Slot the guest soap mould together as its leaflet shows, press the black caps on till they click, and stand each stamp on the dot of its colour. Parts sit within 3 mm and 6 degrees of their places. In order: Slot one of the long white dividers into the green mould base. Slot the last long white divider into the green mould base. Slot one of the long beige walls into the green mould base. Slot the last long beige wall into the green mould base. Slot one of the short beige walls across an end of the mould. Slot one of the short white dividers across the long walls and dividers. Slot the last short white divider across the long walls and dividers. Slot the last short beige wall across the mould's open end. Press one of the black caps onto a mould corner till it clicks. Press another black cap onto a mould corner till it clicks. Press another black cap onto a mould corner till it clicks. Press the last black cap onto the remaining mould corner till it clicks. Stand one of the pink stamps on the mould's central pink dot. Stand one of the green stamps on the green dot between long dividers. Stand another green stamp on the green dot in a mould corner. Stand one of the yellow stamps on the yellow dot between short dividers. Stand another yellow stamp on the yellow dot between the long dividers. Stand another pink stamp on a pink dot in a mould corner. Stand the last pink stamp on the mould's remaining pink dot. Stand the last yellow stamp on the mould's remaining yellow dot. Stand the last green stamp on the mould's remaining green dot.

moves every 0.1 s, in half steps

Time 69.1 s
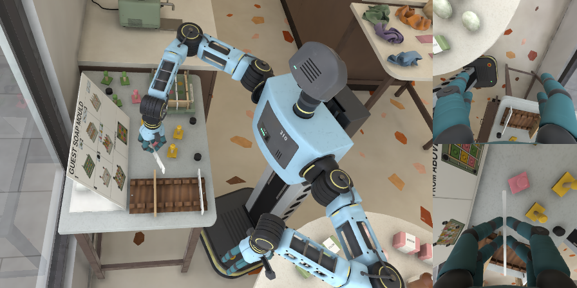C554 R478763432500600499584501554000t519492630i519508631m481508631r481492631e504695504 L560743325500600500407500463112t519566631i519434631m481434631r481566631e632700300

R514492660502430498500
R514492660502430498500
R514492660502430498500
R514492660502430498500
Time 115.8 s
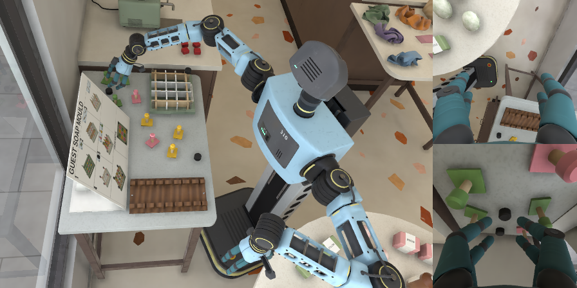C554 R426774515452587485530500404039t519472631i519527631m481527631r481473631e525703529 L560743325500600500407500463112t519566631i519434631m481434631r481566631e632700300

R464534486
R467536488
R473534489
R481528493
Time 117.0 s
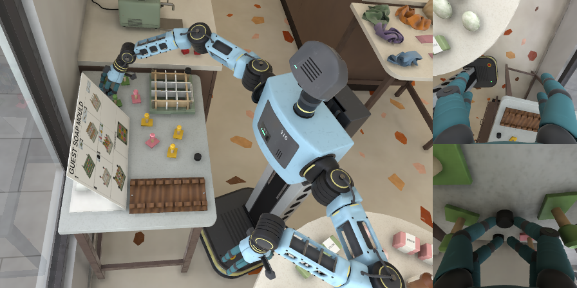C554 R418784512452587485530500405024t519480631i519520631m481508627r481492627e515706520 L560743325500600500407500463112t519566631i519434631m481434631r481566631e632700300

Rt500515495i500478491m500491496r500509496
R502490500
R504472503r500507497
R509446506500496500500
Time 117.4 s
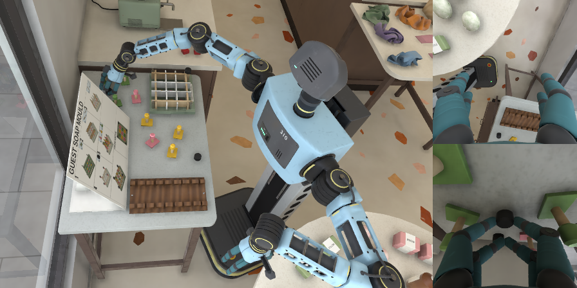C554 R418783512452587485530500405023t519480630i519520631m481506626r481494626e515706520 L560743325500600500407500463112t519566631i519434631m481434631r481566631e632700300

R520422512500486500500
R543412521500472500500
R569414538500456500500
R595428552500444500500
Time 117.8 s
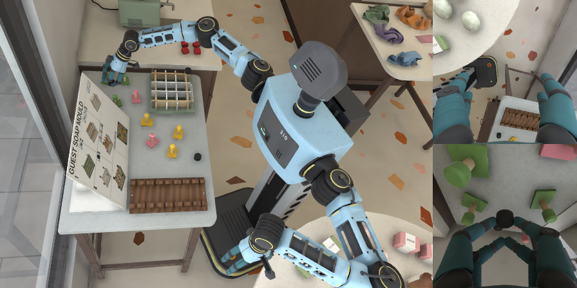C554 R423770515454587480541501409023t519480630i519520631m481506626r481494626e523703528 L560743325500600500407500463112t519566631i519434631m481434631r481566631e632700300

R611446563498436500500
R620460569498432500500
R622468569498430500500e575522535
R624472570498432500500e568526530
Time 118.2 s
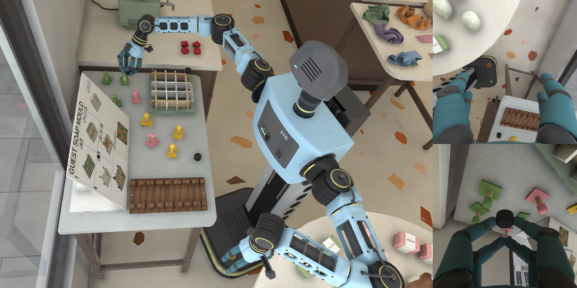C554 R442762525464587465571501429023t519480630i519520631m481506626r481494626e537705536 L560743325500600500407500463112t519566631i519434631m481434631r481566631e632700300

R623478567498434498500
R612490559498444498500
R595506550500456498500
R567522536500472500500
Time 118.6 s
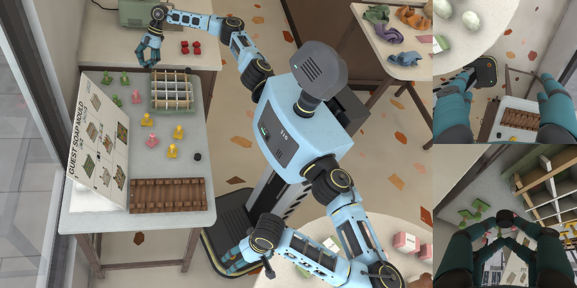C554 R460760535477587455589501455023t519480630i519520631m481506626r481494626e546708540 L560743325500600500407500463112t519566631i519434631m481434631r481566631e632700300

R541530521
R519526509
R508516503500498498500
R504506501
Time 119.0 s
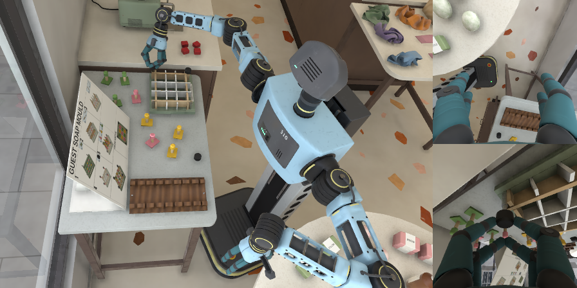C554 R465765538480587454592500461023t519480630i519520631m481506626r481494626e548709540 L560743325500600500407500463112t519566631i519434631m481434631r481566631e632700300

hold
hold
hold
R502500500t500521491i500468484m500484491r500516491
R502506500498500500500t500524489i500463479m500479487r500521487
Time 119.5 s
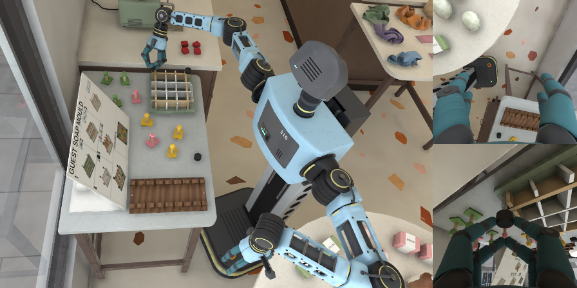C554 R465765538481587454592500461023t519481630i519520631m481505626r481494626e548709540 L560743325500600500407500463112t519566631i519434631m481434631r481566631e632700300

R502510500t500525489i500462479r500521487
R504512501i500462478m500479486r500521487
R504512501
R504512501
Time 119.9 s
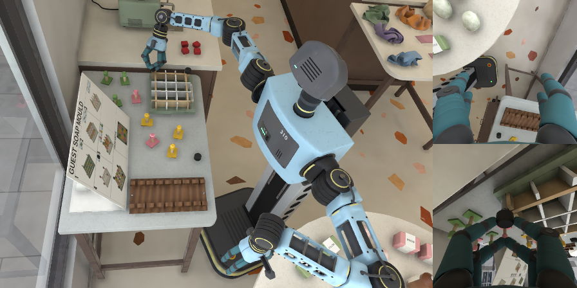C554 R465767538481586453592499461022t519481630i519520631m481505626r481495626e547709540 L560743325500600500407500463112t519566631i519434631m481434631r481566631e632700300

R502512500
R502512498
R502512498
R502512498
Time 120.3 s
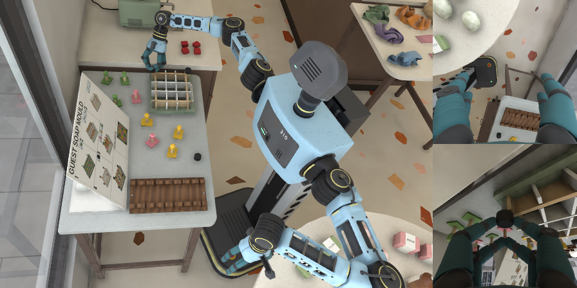C554 R465770538481586453592499461022t519481630i519520631m481505626r481495626e547709540 L560743325500600500407500463112t519566631i519434631m481434631r481566631e632700300

R504512499
R504514499498500498500
R502516500
R502516500
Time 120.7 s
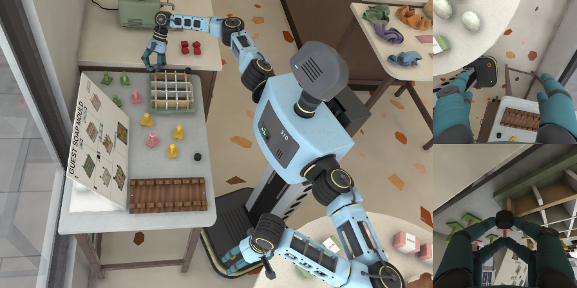C554 R465770538481586453592499461022t519481630i519519630m481505626r481495626e546709540 L560743324500600500407500463112t519566631i519434631m481434631r481566631e632700300

R504512499
R504504499500500500500
R502500500
R502496500
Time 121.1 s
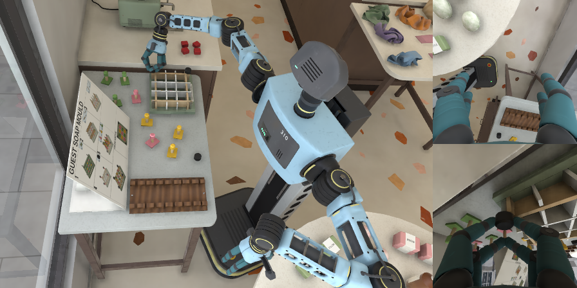C554 R465771538482586453592499461022t519481630i519519630m481505626r481495626e546709540 L560743325500600500407500463112t519566631i519434631m481434631r481566631e632700300

hold
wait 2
R502496498t500517494i500475489m500487493r500513493
Rt500505499i500493498m500496498r500504498
Rt500499500i500501500m500501500r500499500
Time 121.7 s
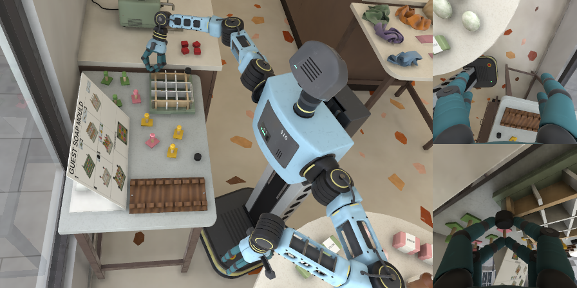C554 R465770538482586453592498461024t519479631i519520630m481506627r481494626e546709540 L560743325500600500407500463112t519566631i519434631m481434631r481566631e632700300

Rt500497500i500503500m500503500r500497500
Rt500495500i500505500m500506501r500494501
Rt500493500i500507500m500514503r500486503
Rt500495500m500515504r500485504
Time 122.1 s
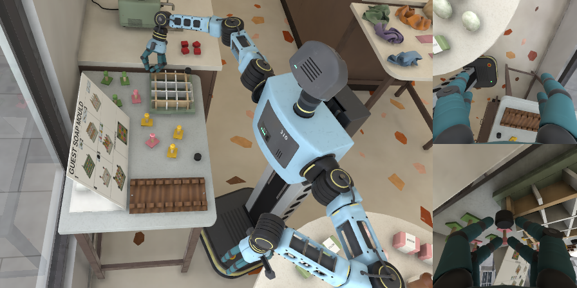C554 R465770538482586453592499461036t519473631i519525631m481514628r481486628e546708540 L560743325500600500407500463112t519566631i519434631m481434631r481566631e632700300

R504498501t500499500i500502500m500514503r500487503
R504484499r500491502e506508501
R505462497m500505501
R514442480500492500500t500499500i500501501m500504501r500496501
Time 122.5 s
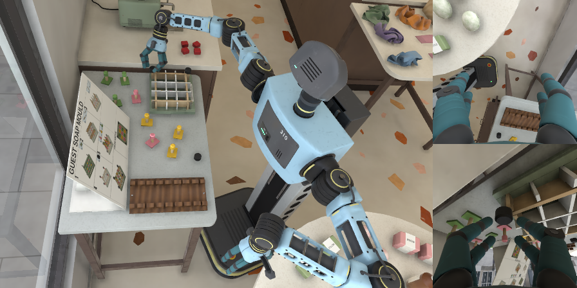C554 R465767538481586453592499461037t519473631i519527631m481525631r481475631e547709540 L560743325500600500407500463112t519566631i519434631m481434631r481566631e632700300

R531434448502480500500t500499500
R551444415504462499500m500502500r500498500
R566462387508446499500e533504508
R576480373509434497500e526506504
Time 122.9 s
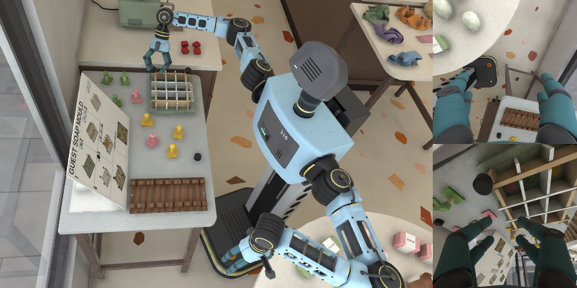C554 R473759524492588453598500481039t519472631i519528631m481527631r481473631e553709541 L560743325500600500407500463112t519566631i519434631m481434631r481566631e632700300

R580490363510424500500e514504502
R580496361508420499500e502500500
R582498360510416500500e488496498
R582498360510414502500e476492496
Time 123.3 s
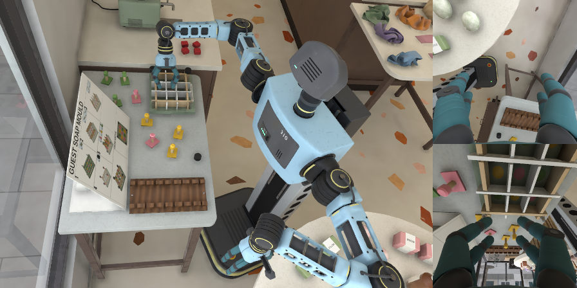C554 R485758502511591460597500525039t519472631i519528631m481527631r481473631e554710542 L560743325500600500407500463112t519566631i519434631m481434631r481566631e631700300

R582498360510412504500e465488494
R582500360507410505500e451486490
R584500360507410505500
R584500360507410505500
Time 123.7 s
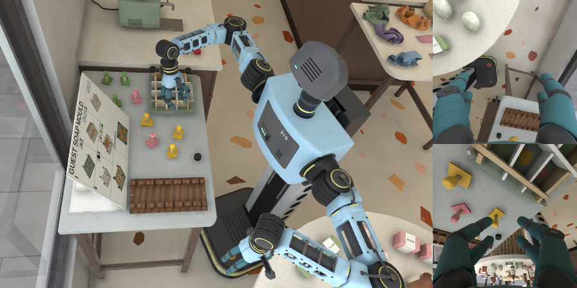C554 R498758479524594475573499568039t519472631i519528631m481527631r481473631e547708540 L560743325500600500407500463112t519566631i519434631m481434631r481566631e632700300

R584500360505412507500
R584500360503414507500
R586500360501416508500
R586508362501418508500
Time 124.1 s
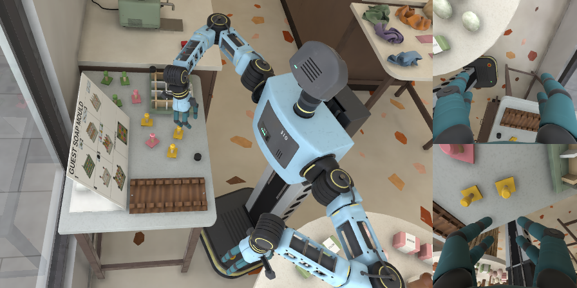C554 R511758457528596491533499595039t519472631i519528631m481527631r481473631e530702533 L560743325500600500407500463112t519566631i519434631m481434631r481566631e632700300

R583524366501422508500e369464387
R574546385499430508500e386474383
R557570414497442506500e413490392
R537576447495458505500
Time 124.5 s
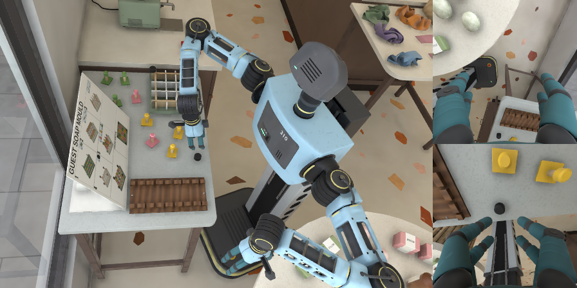C554 R522766439525597503495498600039t519472631i519528631m481527631r481473631e511698515 L560743324500600500407500463112t519566631i519434631m481434631r481566631e632700300

R520570475495476503500
R512550492
R506530499498496500500
R502512500
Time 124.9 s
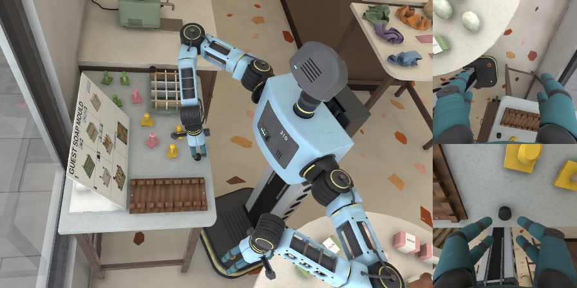C554 R523774437524597503487500599039t519472631i519528631m481527631r481473631e507700509 L560743325500600500407500463112t519566631i519434631m481434631r481566631e632700300

hold
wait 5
R500500502
hold
hold
